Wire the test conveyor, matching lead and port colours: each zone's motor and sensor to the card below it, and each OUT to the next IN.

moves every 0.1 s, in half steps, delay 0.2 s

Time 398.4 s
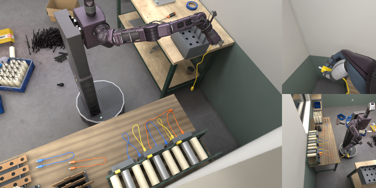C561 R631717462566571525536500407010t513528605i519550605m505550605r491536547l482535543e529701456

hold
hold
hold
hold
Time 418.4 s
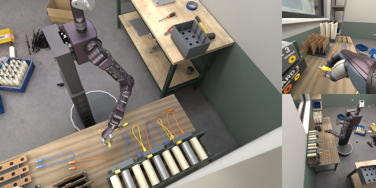C561 R474833335522580444407500464010t512529604i520551605m506551605r491536547l482535543e497802438

R528586446513490506500
R531564445510492503500
R530544447
R525524456502498501500
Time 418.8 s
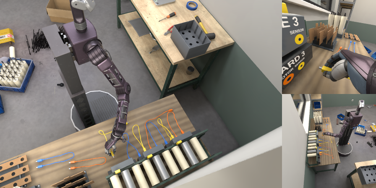C561 R480853323522586454410500457010t512529604i520551605m506551605r491536547l482535543e490803420

R520512464
R511504480
hold
hold
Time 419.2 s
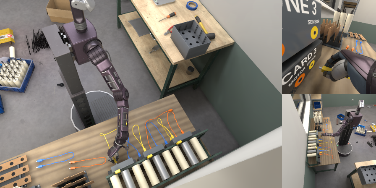C561 R484857315522587455410500457010t512529604i520551605m506551605r491536547l482535543e488800410

hold
hold
R509500490498506499500
R515500480498512499500
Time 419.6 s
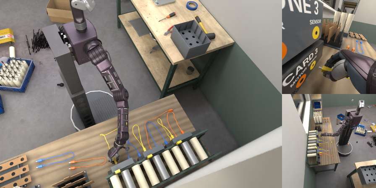C561 R484857315522587455410500457010t512529604i520551605m506551605r491536547l482535543e488800410

R513498479
R508496488
R504496495t504520492
R503496497
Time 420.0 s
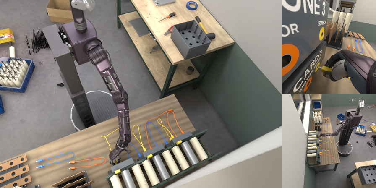C561 R486858311519586453408500462010t512529604i520551605m506551605r491536547l482535543e488798405

R503498499
hold
hold
R505500497t503523490i498488496m499490496
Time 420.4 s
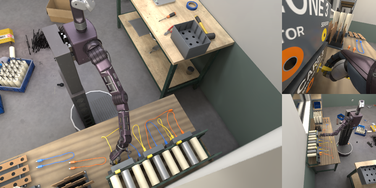C561 R487857310519586453408500462010t513528604i520551605m506551605r491536547l482535543e487797403

R508502494t504526488i498486495m499489495
R511500491498500499500
R513500487m499488495
R513500485496500499500i498485494
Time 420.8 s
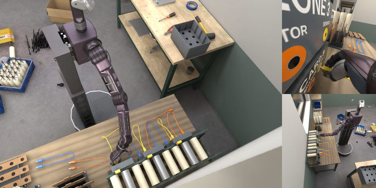C561 R488858310519586453408500462009t512529604i519551605m506551605r491536547l482535543e487797402

R513500485493498496500
R513500485493498496500t504526488i498487495m499487494
R513500485494498498500
hold
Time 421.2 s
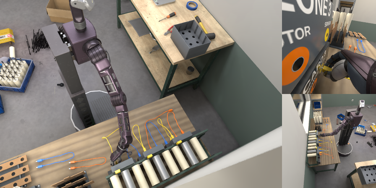C561 R488858308520584450407500463009t510530604i520551605m506551605r491536547l482535543e485796399

hold
hold
R506500502t505519492i499490496m498490495
R503500509t502507498i500496499m499496499
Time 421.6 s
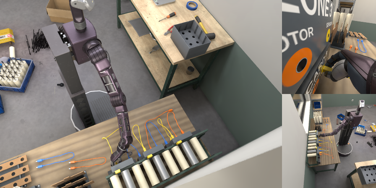C561 R489857307520584450407500463009t509530603i519552605m506552605r491536547l482535543e485795398

R501500511t500499500i500501500m500501500
R501498511t499496500i499502500m501502500
R500486513t499495500i499503500m501503500
R496472518500498500500
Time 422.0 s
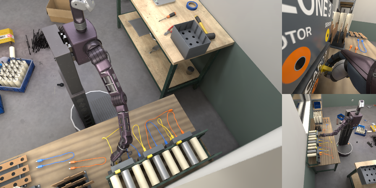C561 R489857308521584449408500462013t510529604i520555606m506555606r491536547l482535543e486797402

R489462526500492500500m500501499
R482460536500482500500i500499500
R474464548498474499500t501498501m499499500r500500501l500500501
R467466557498466499500t502498501i501500500r500498505l500500503
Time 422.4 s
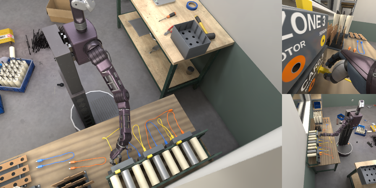C561 R487851313524584451410500456019t509525604i519556606m506557605r491536547l482535543e490800411

R465466562500462500500t503498501r500499504l500499503
R466464560499460502500l501498504
R468466561499460502500r501498503l500499503
R468466561498460499500t501500500r501498503l500500501
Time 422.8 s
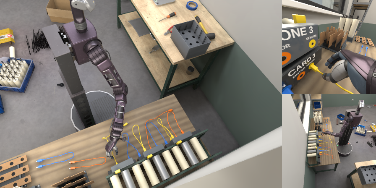C561 R482845324534584457421501438020t511523605i520556606m506556605r491535551l481534546e487806424

R468466561501460498500l500500501
R468466561501460498500r500501503l501499502
R471466558500458500500e422510533
R474466548500458500500e446504523
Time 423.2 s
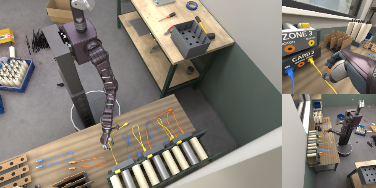C561 R476838336545584468442500419021t512523605i520556606m506556605r492533554l482534548e470813436

R492472510500462500500e468502483
R513480473501464498500e469500446
R522488452501466498500e468498429
R522494452500472500500
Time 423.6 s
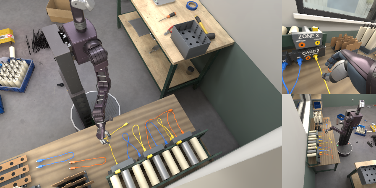C561 R473832341552584483470500405021t512523605i520556606m506556605r492534556l482533550e456814436

R518498464500478500500
R514498475500484500500
R506498487
hold
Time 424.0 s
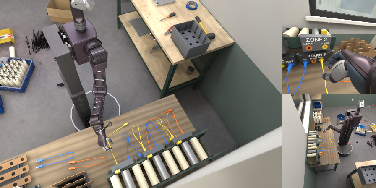C561 R477831334554583492485500401021t512523605i520556606m506556605r492534556l482533550e452814426

R501498503
hold
hold
hold
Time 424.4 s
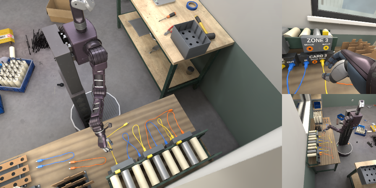C561 R477831332555583493487500401021t512523605i520556606m506556605r492534556l482533550e451813424

hold
R501500503
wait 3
B500502495
B498509482
B496517463
B495525447
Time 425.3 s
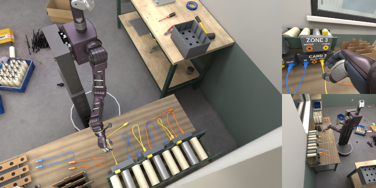C561 R476832332554584493486500401021t512523605i520556606m506556605r492534556l482533550e451813424

B495529438
B494530437
B495526445
B496518460
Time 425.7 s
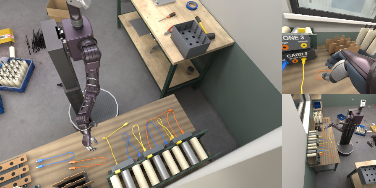C561 R448831333553583484471500404021t512523605i520556606m506556605r492534556l482533550e439813427

B498509480
hold
hold
hold
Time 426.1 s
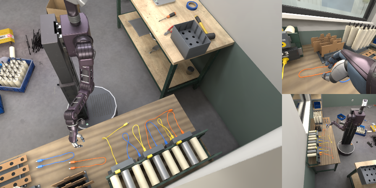C561 R430831336551583479462500408021t512523605i520556606m506556605r492534556l482533550e429813431

hold
hold
hold
hold
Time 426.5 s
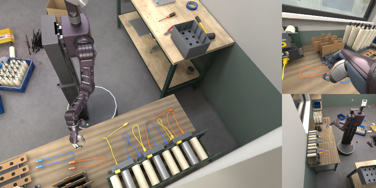C561 R431831336551583479462500407021t512523605i520556606m506556605r492534556l482533550e429813431

R515504505499494502500
R529508509499486502500
R543514522499478502500
R550518535501474503500
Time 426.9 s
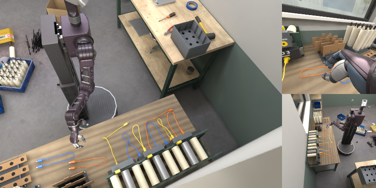C561 R433832336551584481465500406021t512523605i520556606m506556605r492534556l482533550e429813431

R560522547501468504500
R567524551501464504500
R569526554501460504500e515504526
R571526555501460504500e543504522
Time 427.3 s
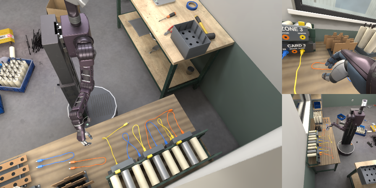C561 R444836343552585491484500401021t512523605i520556606m506556605r492534556l482533550e429814435

R573526555501460504500e556504520
R573526555500460506500e559500519
R571526555498460506500e561498518
R571526555499462504500e561496518
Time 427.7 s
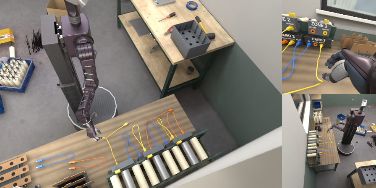C561 R460842356548587508515500401021t512523605i520556606m506556605r492534556l482533550e438815441

R571526555499462504500e565492515
R573526555498460506500e558490515
R569526552498462506500e553488513
R566526551499464504500e551488512
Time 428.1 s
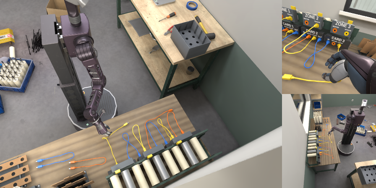C561 R473847366543589518539500408021t512523605i520556606m506556605r492534556l482533550e448814444

R559528546499470504500e555484512
R550532539499478502500e553482511
R539532529499488502500e537486510
R525530521e527490509
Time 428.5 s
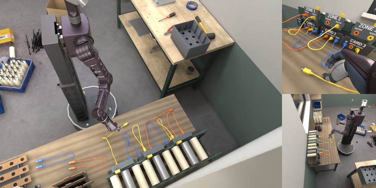C561 R485853375535590526559500419021t512523605i520556606m506556605r492534556l482533550e459811447

R513518513e515494505
Re508496501
hold
hold
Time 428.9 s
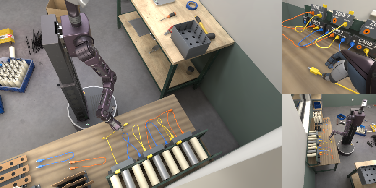C561 R490858379534590527562500421021t512523605i520556606m506556605r492534556l482533550e465809449

hold
hold
hold
R498498499
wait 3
R510506509e515494505
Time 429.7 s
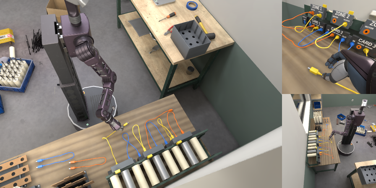C561 R490858379534590527562500421021t512523605i520556606m506556605r492534556l482533550e465808449

R520514517e532486511
R529522526497502501500e542478514
R531526527e541476516
R525530525499502502500e528484511
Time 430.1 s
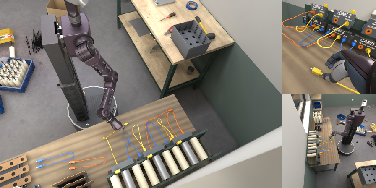C561 R492860381534590526561500421021t512523605i520556606m506556605r492534556l482533550e468807450

R516530516e518490502
R508526509500502500500e508496496
R503520503
hold
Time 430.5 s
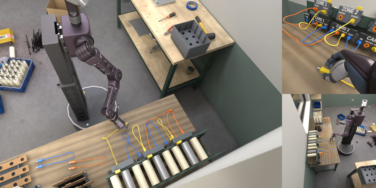C561 R497866385533591526560500420021t512523605i520556606m506556605r492534556l482533550e474804452

hold
R499500502
Rm499501500
hold
Rt500506500i500494500m500495500
Rm500496501
Rt500506500i500494500
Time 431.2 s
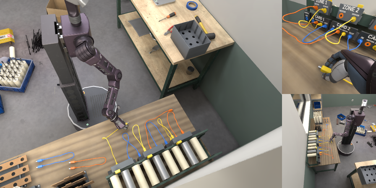C561 R498868385534591525560500420021t512523605i520556606m505556605r492534556l482533550e475804451

Rt500502500i500494500m500495500
Rt500500499i500499499m500494499
Rt501506498i499496499m500497499
Rt502516495i499494497m499496497r500500498l500500499
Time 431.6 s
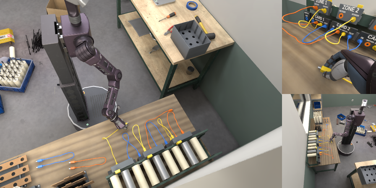C561 R498868385534591525560500420013t512527605i520551606m506553606r492534556l482533550e475804451

Rt503523492i498490497m499493497l500500498
R499492502t503524491i498489496m499491496r500500497l501500498
R499476502t502520492m499492496l501500498
R499462502500504500500t502517494i498490496m499492496r500500498l501500498e522486511
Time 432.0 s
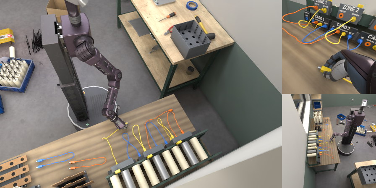C561 R498868385534591525560500420010t512528604i520550606m505551605r492534554l482533549e475804451

R499452504500512500500t502515495i498491497m500493497r500500498l500500498e542472514
R498452508500522500500r500500498l500500498e555458518
R497458510500530500500t502517494i499490497r500500498l500500498e561448520
R494462511500536500500t503519493i499489496m499492497r500500498e565440519
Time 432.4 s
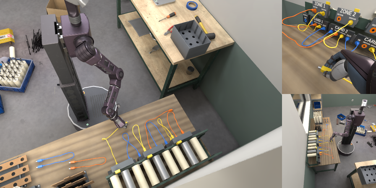C561 R497861385535591524557500418010t512528605i520550606m505551605r492534552l483533546e479801453

R495462509500540500500t502515495i499491497m499493498r500500498l500501498e564434517
R495460509499540502500t502517494i498490497m499492497r499501498e556434516
R497460510499540502500e549432516
R496460511500538500500t502516495i498491497m500493497l500501499e546432515
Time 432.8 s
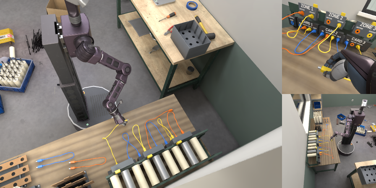C561 R497852386540591513532500405010t512528605i520550606m505552606r492534549l482533544e494786458

R496462511500538500500r500501499e540434513
R498468506500536500500
R503480497500530500500t503518493i498490496m499492496r500501499l500501500
R506490489500524500500t503516495i499492497m499493497r500501499
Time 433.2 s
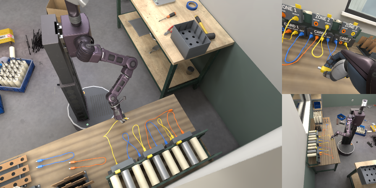C561 R496845388542591503508500400010t511528605i520550606m505552606r491535548l482534543e501776461

R506496487500520500500
R503498490500514500500
R501498496
hold
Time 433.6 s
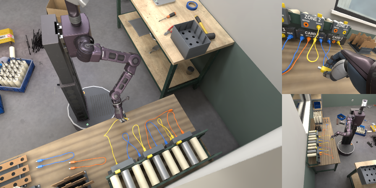C561 R497843386542591496490500401010t511528605i520550606m505552605r492536547l482535543e505768461

hold
B503497496
B511489483
B522478466
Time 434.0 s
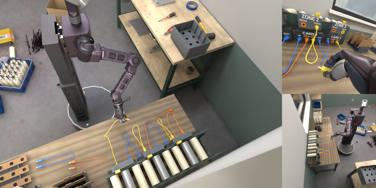C561 R498842385542591494487500401010t512528605i521550606m505552605r492536547l482535543e506768460

B532467451
B538460442
B539459439
B536462443
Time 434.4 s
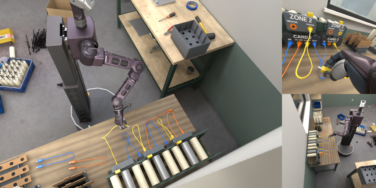C561 R499842369541591490477500403010t512528605i521550606m505552605r492536547l482535543e513768447

B529470454
B518482472
B507493489
Rt504516495i498491497
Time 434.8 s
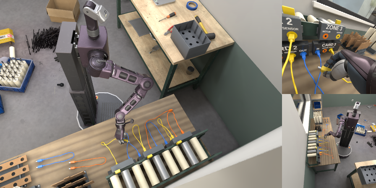C561 R499843345539591485463500407010t512528605i521550606m505552605r492536547l482535543e524768419

hold
hold
hold
hold
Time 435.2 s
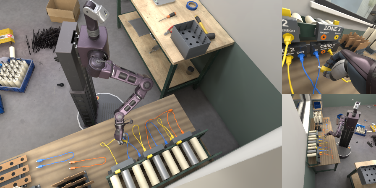C561 R498842345539591484462500408010t512528605i520550606m505552605r492536547l482535543e525768416

hold
hold
hold
hold
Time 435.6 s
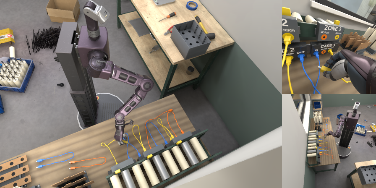C561 R499843345539591484462500408010t513528605i520550606m505552605r492536547l482535543e525768415

hold
R499486502500506500500
R499474502500514500500
R496464499500522500500
R490464492498528499500
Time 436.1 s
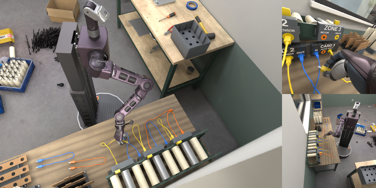C561 R499841345538591483459500409010t513528605i520550606m505552605r492536547l482535543e527765415

R482468479499532497500
R471476465499536497500t502516494i498490496
R464484457500538500500
R458490448500538500500
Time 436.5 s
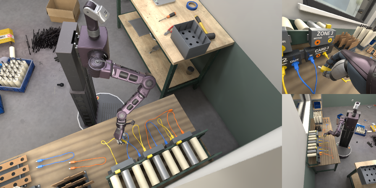C561 R497835342536590476444500417010t513528605i520550606m505552605r492536547l482535543e529758413

R456494448498538499500
R456494448498538499500
R458494448498538499500
R462494448498534499500
